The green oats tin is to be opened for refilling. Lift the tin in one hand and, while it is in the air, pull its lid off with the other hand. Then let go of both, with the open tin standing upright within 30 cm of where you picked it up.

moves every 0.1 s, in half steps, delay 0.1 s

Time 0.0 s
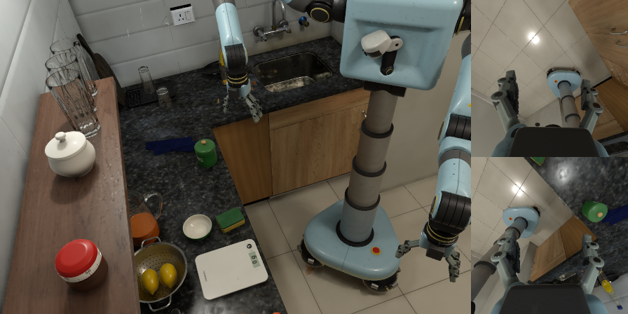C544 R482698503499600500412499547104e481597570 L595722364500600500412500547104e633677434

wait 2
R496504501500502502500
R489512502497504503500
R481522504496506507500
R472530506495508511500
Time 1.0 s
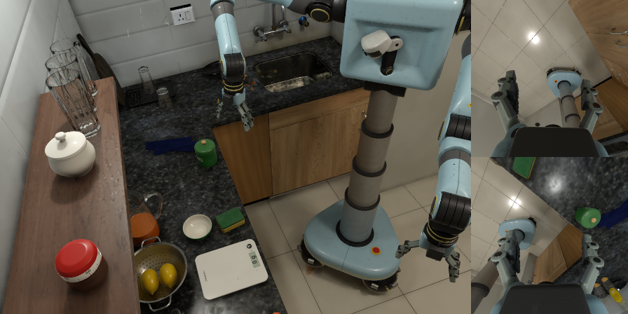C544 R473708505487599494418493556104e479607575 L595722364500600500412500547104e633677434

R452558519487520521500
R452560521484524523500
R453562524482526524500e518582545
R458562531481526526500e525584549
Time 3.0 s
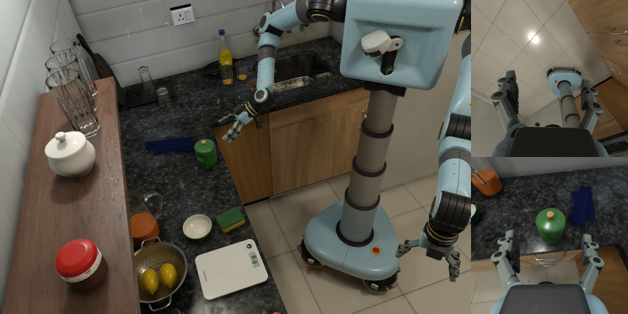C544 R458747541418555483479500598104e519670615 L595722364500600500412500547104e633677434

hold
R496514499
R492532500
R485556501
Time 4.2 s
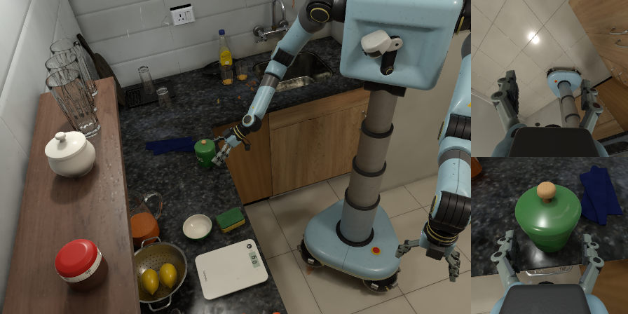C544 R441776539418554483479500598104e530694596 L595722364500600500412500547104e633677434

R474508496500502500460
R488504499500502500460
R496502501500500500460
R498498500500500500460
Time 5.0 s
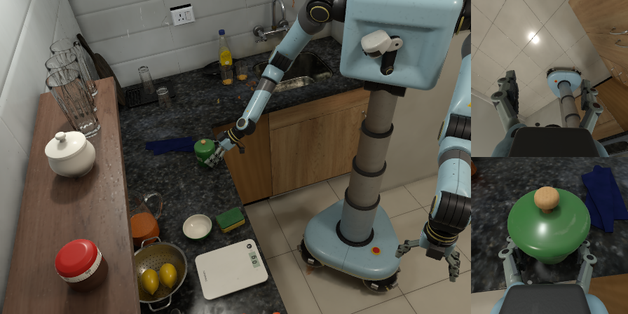C544 R436778538418555483480500598082e527696591 L595722364500600500412500547104e633677434

R500498500
hold
hold
hold
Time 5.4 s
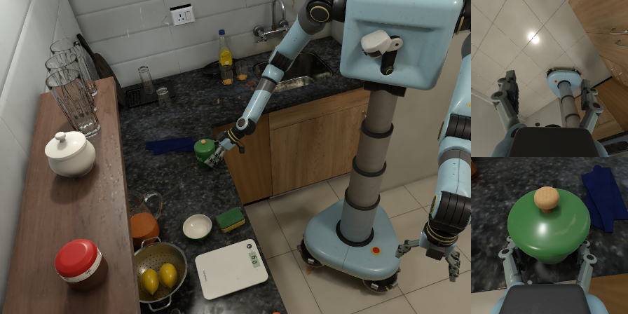C544 R436778538418555483480500598082e527696591 L595722364500600500412500547104e633677434

hold
hold
R502498500
hold
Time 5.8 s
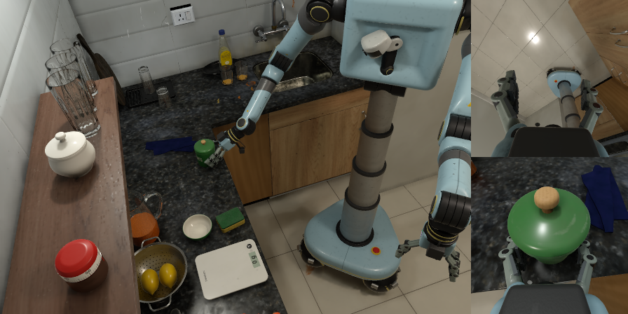C544 R436778538418555483480500598082e527696591 L595722364500600500412500547104e633677434

hold
hold
R506488501
R514476503
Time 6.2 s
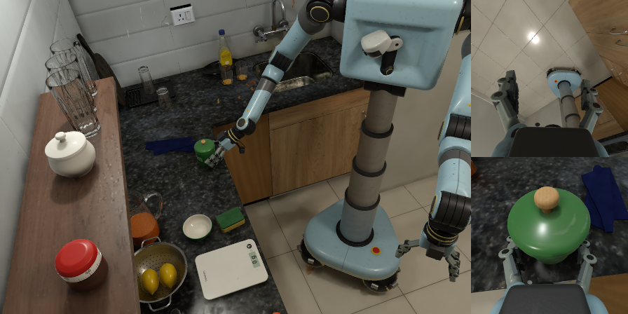C544 R436777538418555483480500598082e527696591 L595722364500600500412500547104e633677434

R523462508
R527452507
R523456506500498502500
R516472504
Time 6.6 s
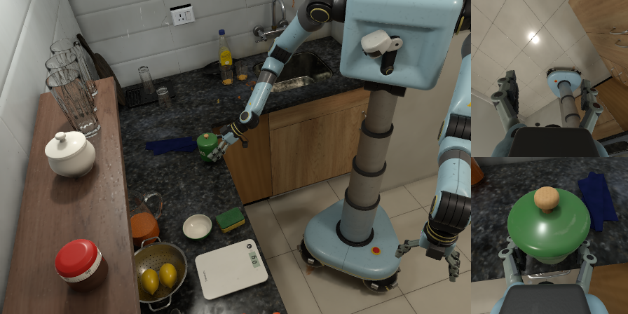C544 R441769539418555483480500598082e527691598 L595722365500600500412500547104e633677434

R506486501
hold
hold
hold
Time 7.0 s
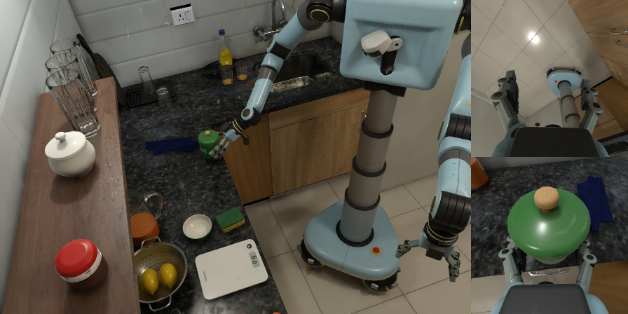C544 R442767539418554483479500598082e526688602 L595722364500600500412500547104e633677434

R508494492500496500500 L498498500500502502500
R515488479500490500500 L496498501498506501500
R526480461500482500500 L491496504495510503500
R536472443500476500500 L486494507493514504500
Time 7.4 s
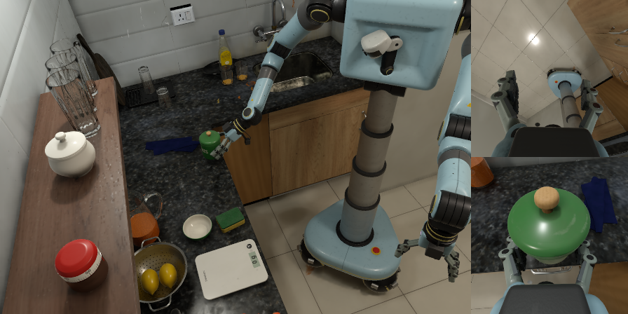C544 R444765536419554479474500597082e526688602 L594722365499600499413500550104e633677434

R547466425500470500500 L482492506490520506500
R553462416500464500500 L478492507490524506500
R554460412500462502500 L476490506490526508500
R555460410498460500500 L473490508489526510500
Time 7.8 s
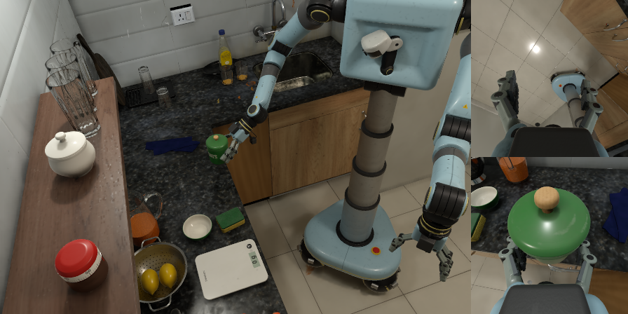C544 R454758520426555461453499588082e527687604 L589720366494600493422500563104e632680437

R557462411498460500500 L473490510489526510500
R557464411498460500500 L473488510489526510500
R557464411498460500500 L473490508491528512500
R557464409498460500500 L473490508491528512500
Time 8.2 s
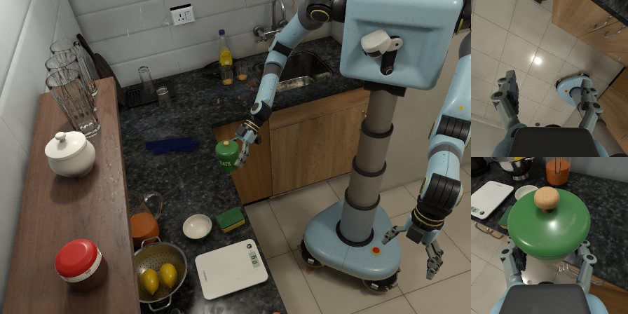C544 R466751501440555441430499571082e528688603 L584718368484598487436500577104e631684441

R557466409498462500500 L475488510491526512500
R557468411498462500500 L475488510493526513500
R556468413498460500500 L473488510495528513500
R556468413500460500500 L473488510495528513500
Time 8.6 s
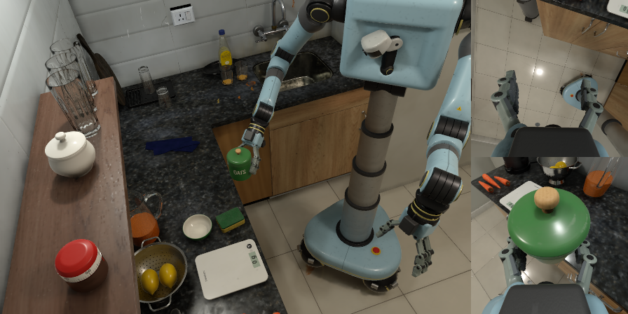C544 R478745482458554427413500549082e529693597 L578716370473595485453500588104e632686444

R554470412500460500500 L473488510495526513500
R557472411498460500500 L475486510494526515500
R556474413499460498500 L474486512496526516500
R558474413499460498500 L474486512497526514500
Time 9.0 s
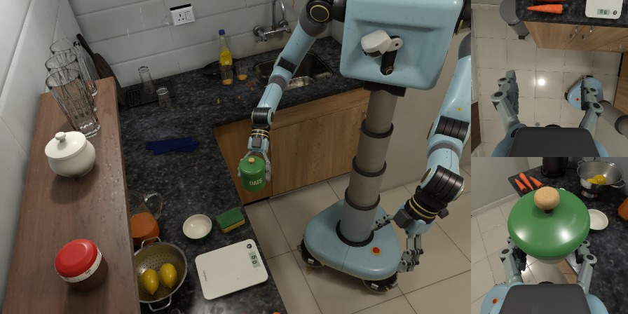C544 R490739463481555418403499523082e531700585 L572713372461591488472500596104e632687444

R557474411498460500500 L472486512499528514500
R556476413500460500500 L472486512498528516500
R556478413500462500500 L474484512498526516500
R556478413500462498500 L474484512501526515500
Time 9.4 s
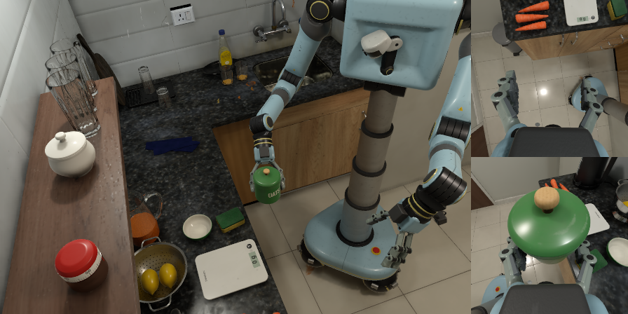C544 R501735445505555417400499494082e533707567 L566710375449586496492500600104e633686443

R556480413500460498500 L474484512501526515500
R554482414500460500500 L474484512501526515500
R554482414498462500500 L476484513503528515500
R556482415498462500500 L476482513503528515500
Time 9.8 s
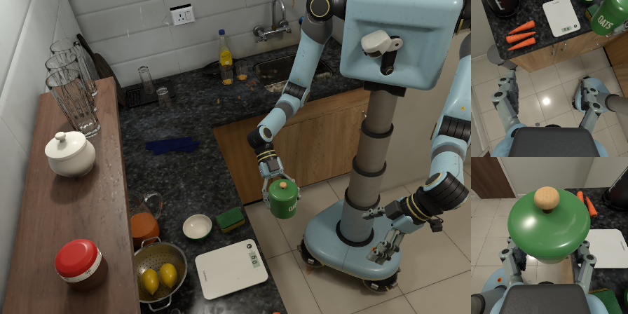C544 R513731426528555421406499466082e535708543 L560707377441580507512500599104e632684441

R554486414500462500500 L476484515503526515500
R554486414502462500500 L474484514505526514500
R551486416502462500500 L476484515505526514500
R551488418500464500500 L478482513505524514500
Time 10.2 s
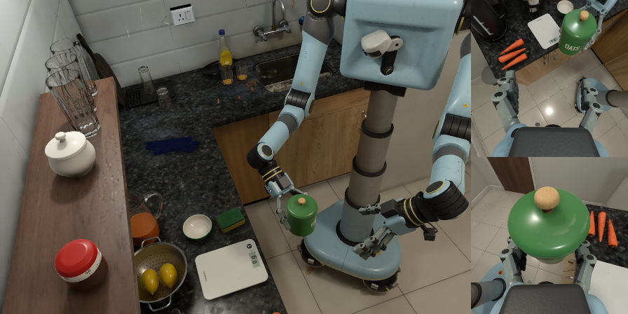C544 R524729408549555433419500441082e536702519 L555704380436574522532500595104e631678436

R547490427500468500500 L481486512503520511500
R537490439500472500500 L486488509504516509500
R527492457500480500500 L490490508503512505500
R516494475500488500500 L495492505501508502500
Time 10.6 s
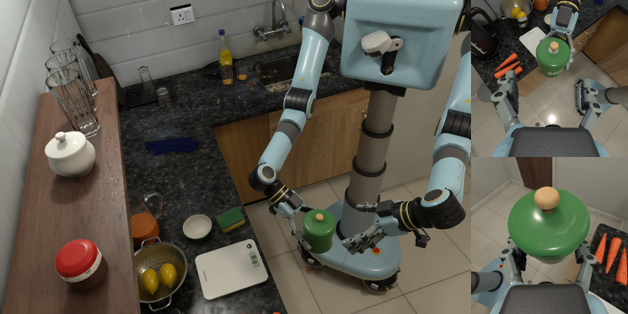C544 R533727393564554446436500424082e533685496 L551701382434568533545500589104e629672432

R506498491
hold
R500498502
hold
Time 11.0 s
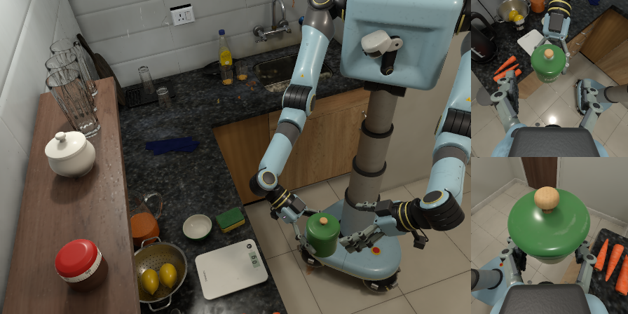C544 R534727391566554448438500421082e531678490 L550700383435567535547500588104e628670431

L500502502
L490508506
L481516512500500502500
L465526516
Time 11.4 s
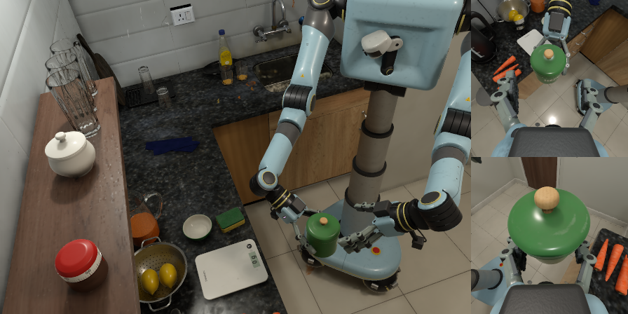C544 R534727390566554448438500422082e531678490 L549702383435567535547500588104e627670432

L456534520
L456532522
L462526520
L467518517500500502500
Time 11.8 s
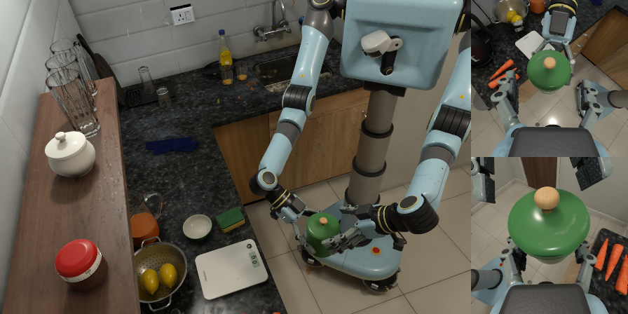C544 R534727391566554448438500422082e531678490 L540709387434567535547500588104e623668433

L473516516
R502498500 L481512512
L486508507500498500460
L493502504500498500460
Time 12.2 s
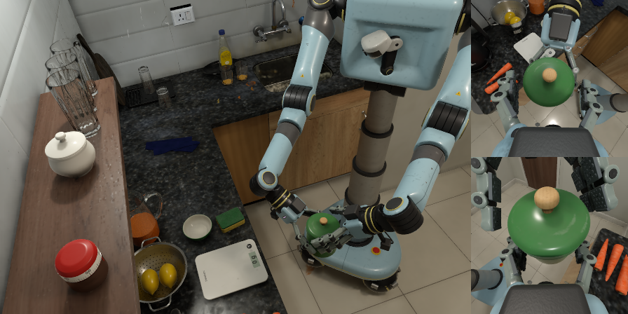C544 R534727390566554448438500422082e531678490 L535712390434566535547500588104e619665434

L497502503500500500460
L500500502500500500460
L501500502500500500490
L501500502500500500490
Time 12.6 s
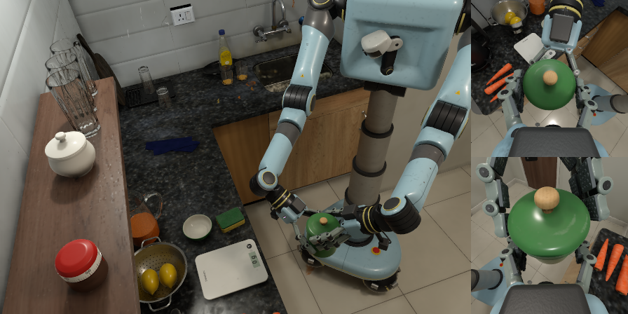C544 R534727391566554448438500422082e531678490 L534713390434566535547500588087e619665434

L501500502500500500490
hold
hold
hold
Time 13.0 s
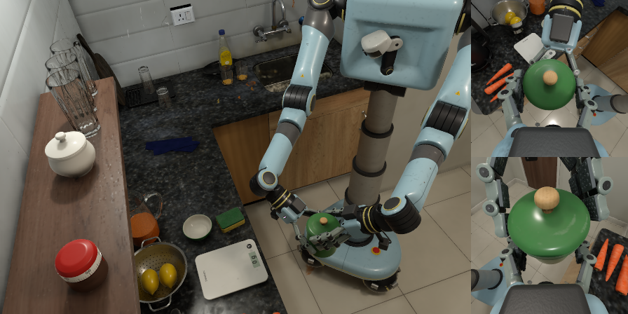C544 R535727391566554448438500421082e531678490 L534713391434566535547500588086e619665434

L500490502
L500480502
L502470500
L504468499
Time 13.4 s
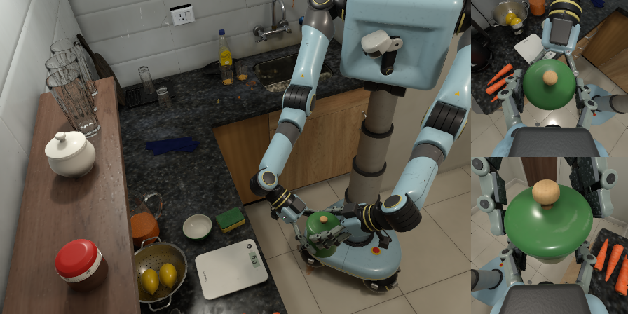C544 R534727390566554448438500422082e531678490 L534710391434566535547500588086e619666435

L510470494498502500500
L512476493
L510484494
hold
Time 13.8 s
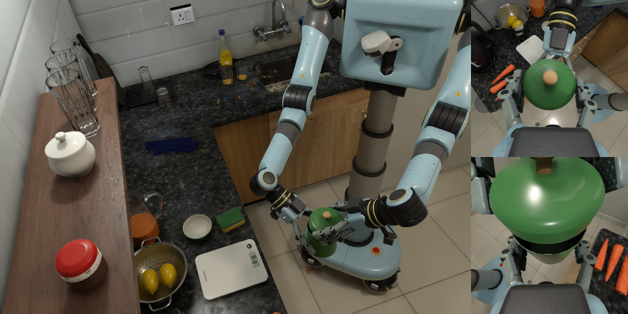C544 R534727390566554448438500422082e531678490 L536705389434567535547501588086e619666435

hold
hold
hold
hold
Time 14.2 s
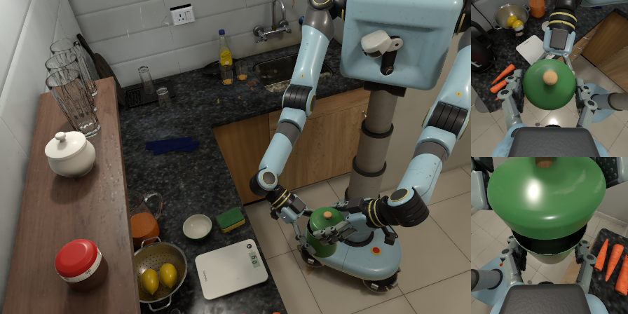C544 R534727390566554448438500422082e531678490 L536704389434567535548501588086e620666434

hold
hold
R495498505500504500500
R487498511500510500500
